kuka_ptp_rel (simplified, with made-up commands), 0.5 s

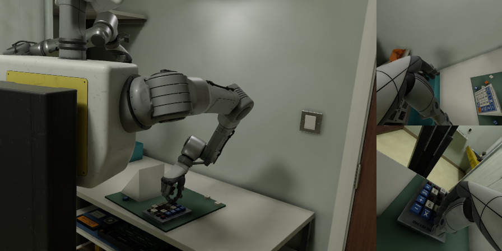R joints 82 31 -126 66 -25 62 43, 551 -100 46, 0 0 -100, -87 49 0, 0, tips 18 41 122, 19 60 124, 7 47 80, -11 43 71. L joints 80 60 -45 128 72 -102 79, 591 160 493, 0 0 -100, -100 0 0, 104, tips 9 10 133, 25 -112 135, 6 -113 135, -11 -113 131. Torso joints 828. Base. Camera -667 -537 621, 93 30 -20, 32 -94 7

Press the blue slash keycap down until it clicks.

R: PTP_REL {A1 -2.09, A2 -1.68, A3 -0.11, A4 -3.30, A5 0.26, A6 0.45, A7 -1.18}
R: SET_thumb({thumb_x -0.1, thumb_y 5.5, thumb_z -1.9})
R: SET_index({index_x 0.1, index_y -5.9, index_z -2.9})
R: SET_middle({middle_x 0.1, middle_y -0.1, middle_z -3.2})
R: SET_ring({ring_x 0.0, ring_y 0.3, ring_z -2.8})
L: PTP_REL {A1 -0.03, A2 -0.19, A3 -0.18, A4 -0.50, A5 -0.19, A6 0.16, A7 -0.32}
